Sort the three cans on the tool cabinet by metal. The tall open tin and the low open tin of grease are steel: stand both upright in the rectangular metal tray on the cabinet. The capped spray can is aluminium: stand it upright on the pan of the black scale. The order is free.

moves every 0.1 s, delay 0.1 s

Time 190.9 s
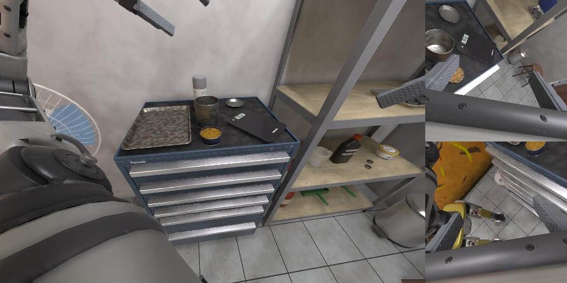C539 R556519287429566524546518587110e613525219 L488496342571553545568463436110e402522314

hold
L501509501499499501500
L503522504499498504500
L504536507498497507500
L505547509496496509500
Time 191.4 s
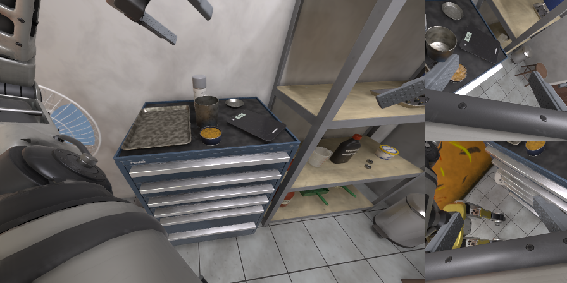C539 R556519287429566524546518587110e613525219 L489505344567558546571466439110e403526316

L506554510495495512500
L506557511495494513500
L506558510495494514500
L505557510495494514500
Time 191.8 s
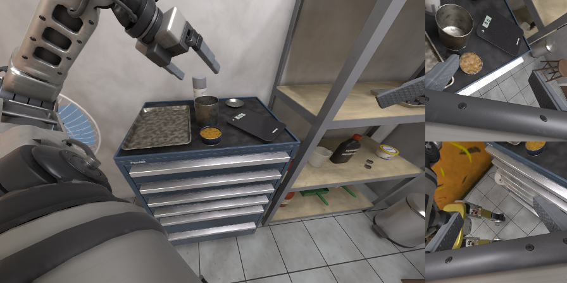C539 R556519287429566524546518587110e613525219 L492530348551573546582476447110e404530317

L505556510495493514500
L505556511495493514500e504460498
L505556511496494514500e513453502
L506556511496495513500
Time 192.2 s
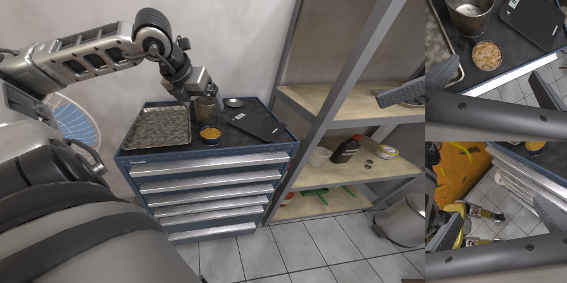C539 R556519287429566524546518587110e613525219 L494554353529584545590492457110e407515317

L506550511496496510500
L506542510497497506500
L504527507499498503500
L502511503
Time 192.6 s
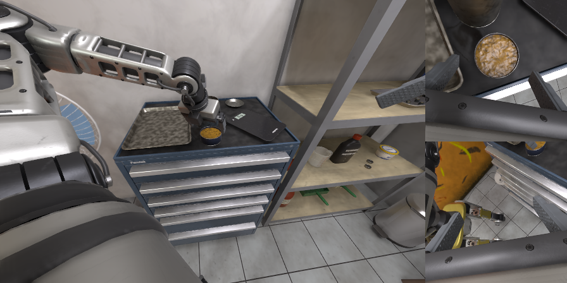C539 R556519287429566524546518587110e613525219 L496573357517589542592500462110e418504322

L501501501
hold
hold
hold
L502510506
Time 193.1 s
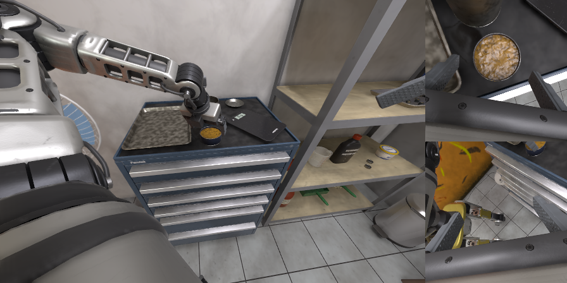C539 R556519287429566524546518587110e613525219 L496573357517589542592500462110e418504322

L505520511
L505523512
L504520510
L503515507
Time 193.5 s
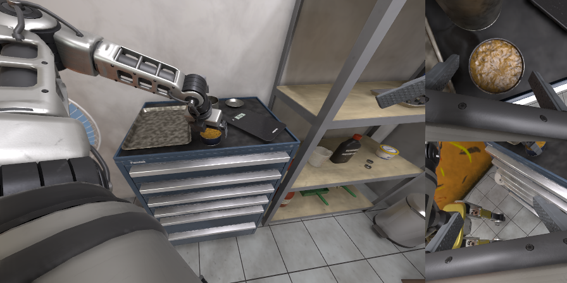C539 R556519287429566524546518587110e613525219 L498582362517589542592500462110e423504326

L502511505
L501506503
hold
hold
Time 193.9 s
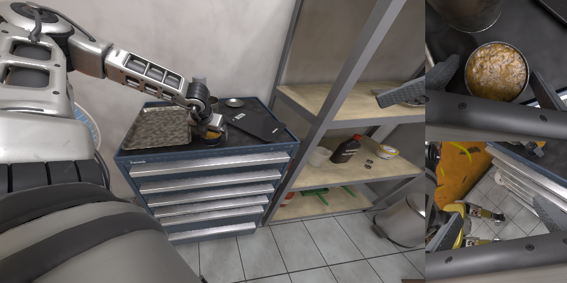C539 R556519287429566524546518587110e613525219 L498585363517589542592500462110e425504327

L500499500500500500460
L500500500500500500460
L500500500500500500460
L500500500500500500485
hold
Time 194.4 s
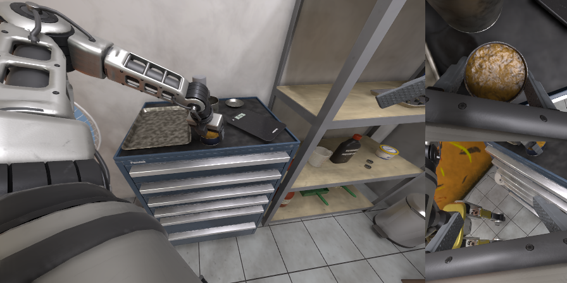C539 R556519287429566524546518587110e613525219 L498585363518589542592500462082e425504327

hold
L499489500
L497478500
L490472501
L484473501
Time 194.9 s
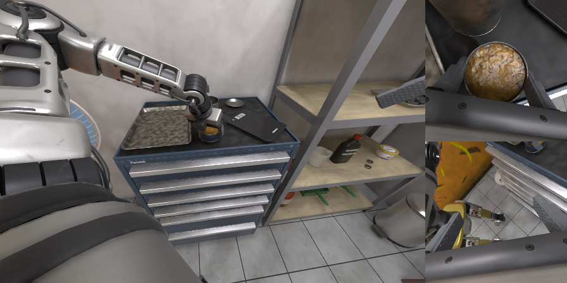C539 R556519287429566524546518587110e613525219 L496577364518589543592500462082e421504324

L488483500
hold
hold
hold
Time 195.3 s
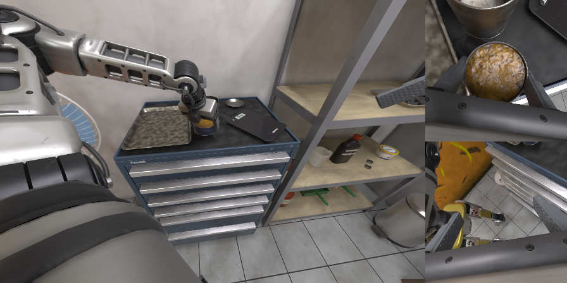C539 R556519287429566524546518587110e613525219 L493573363517589542592500462082e416506322

L486498502500496500500
L473497503500492500500
L472497502500492499500
L477498502500493500500
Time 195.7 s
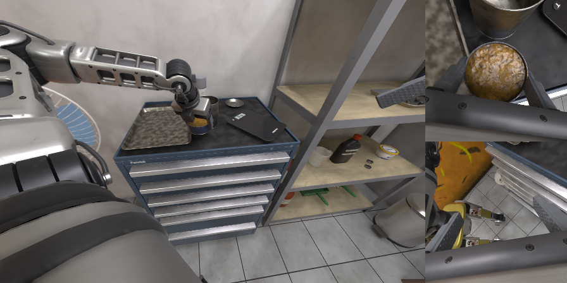C539 R556519287429566524546518587110e613525219 L485572364515589544595499470082e409514319

L480499502500493501500
L481499501500493501500e488519493
L479499501500493500500e490496488
L468499502500489500500e490467478
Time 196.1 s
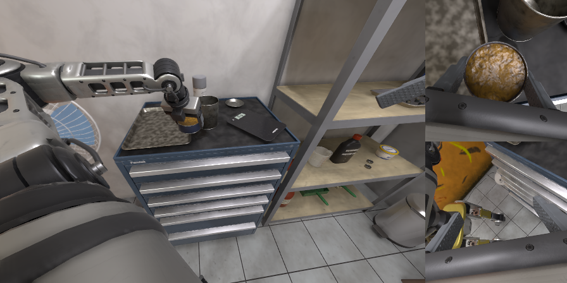C539 R556519287429566524546518587110e613525219 L477572365510589545598500479082e404520315

L457501503500484500500
L452504502500483500500
L454508502500485500500
L461512502500487501500
